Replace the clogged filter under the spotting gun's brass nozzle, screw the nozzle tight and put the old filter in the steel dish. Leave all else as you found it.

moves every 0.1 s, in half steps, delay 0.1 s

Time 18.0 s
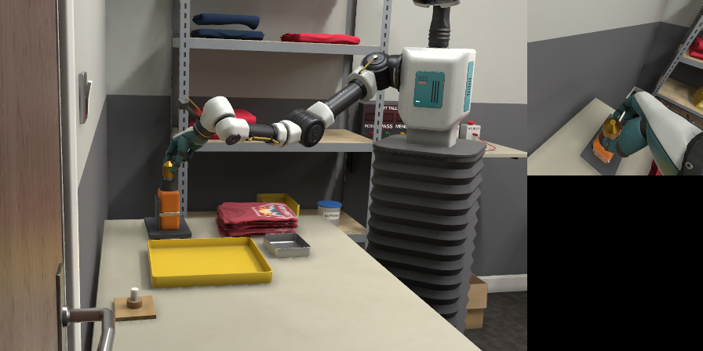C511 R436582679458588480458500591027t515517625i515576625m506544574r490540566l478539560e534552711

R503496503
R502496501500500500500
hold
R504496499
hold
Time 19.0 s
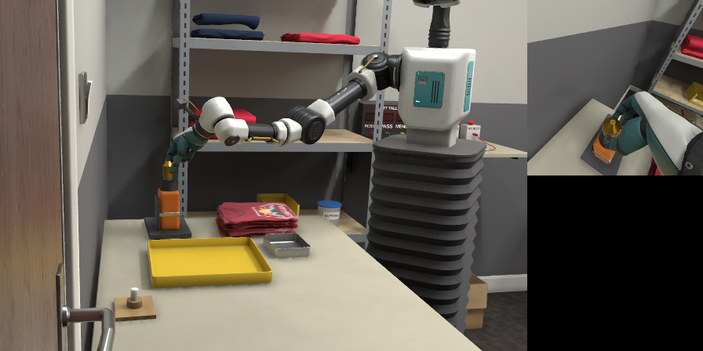C511 R436582680457588481458500591020t516522625i515571625m506544574r490540566l478539560e534551711

Rt500501500i500498500
Rt500507499i500495499m500500499l501500499
Rt501515497i501489497m500500497r500500497l501500497
R504496501500498500500t501520495i502485496
R501496504501474498500t501518495i502485496m500500497r500500497l501500497
R500496506501446496500t501519495i502483495m500500497r500500497l501501497
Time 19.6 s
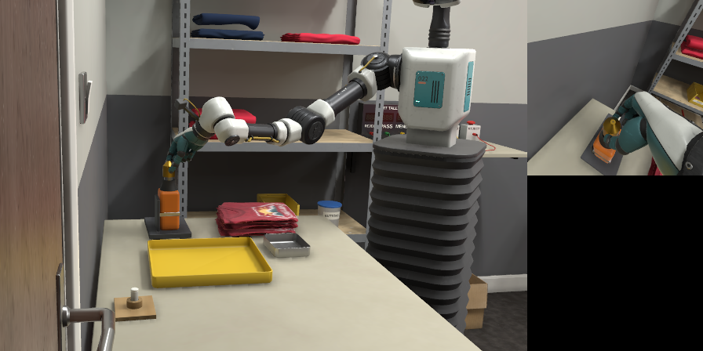C511 R436582680458588480458500591017t516524625i515568625m507544572r490540564l479539557e534552711

R498496508504432495500m500500497
R496494505511420491500m500500497r500500497l500500498
R495494503518410488500m500500497r500501497l500500498
R494494498526408489500
R497494497532408490500t499519495m500500497r500501498l500501498
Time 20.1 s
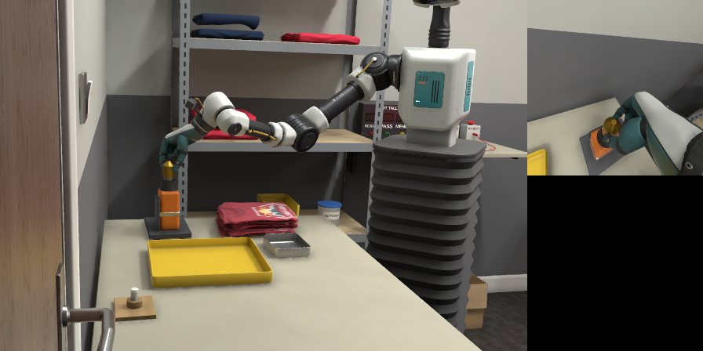C511 R436582680487594469407500538017t517524625i515568625m507544567r490540559l479539553e529558732

R500494494537408496500
R502494492539410503500m500501497r500501498
R504494493539412509500
R506494493539412517500l500501499
R509496496535412524500r499501499
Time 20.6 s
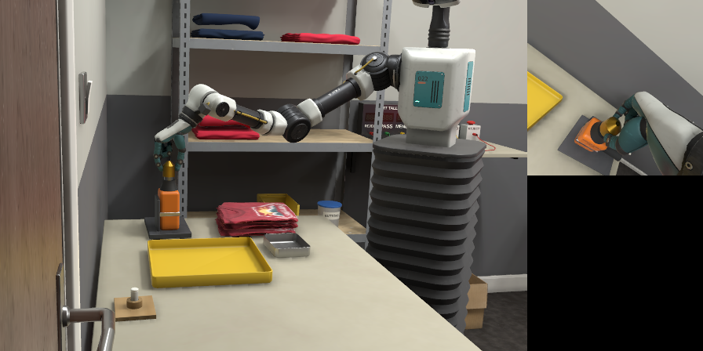C511 R436582679501600498407500462017t516524624i515568625m507545563r490541557l479540552e525552730

R511496497530412527500
R510496501523412529500
R512496503516410532500
R511496505509412527500
R509496507504414522500
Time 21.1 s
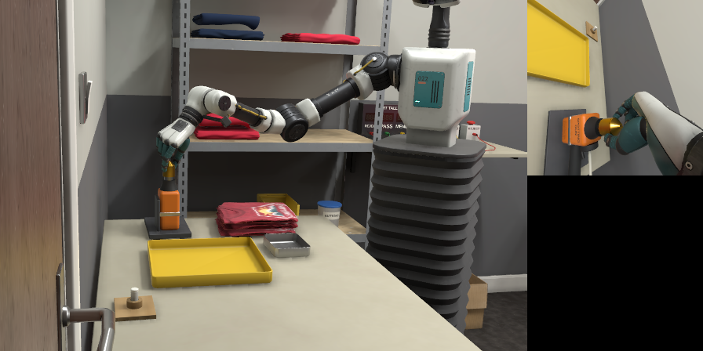C511 R436582679468594511466500406017t515524624i515569625m507545563r490542556l478541551e524553738

R507496506500420515500
R504496507497428510500
R504496507498438506500
R505494504499462504500
hold
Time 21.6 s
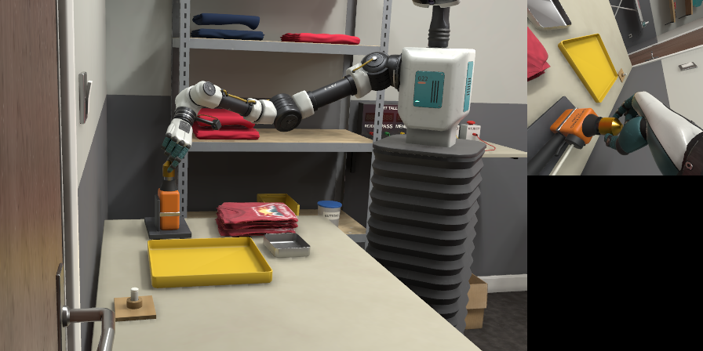C511 R436582679456589484536500407017t515525624i515569625m507545563r490542556l478541551e519544741

R504494501500498500500
hold
R506496502500500500500
hold
hold
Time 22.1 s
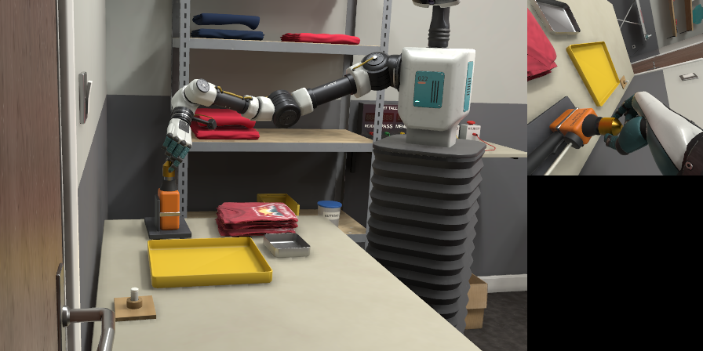C511 R436582679457588481541500409017t515524624i515568625m507545563r490542556l478541551e518542739

hold
hold
R506494500
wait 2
R506494500500502500500t499513497i502487497r500501500
R506494500500506500500t500504499i501496499r500501500
R507496498500524500500t500499500i500501500r500499500
R507496498501544498500t500497500i500504500r500499500
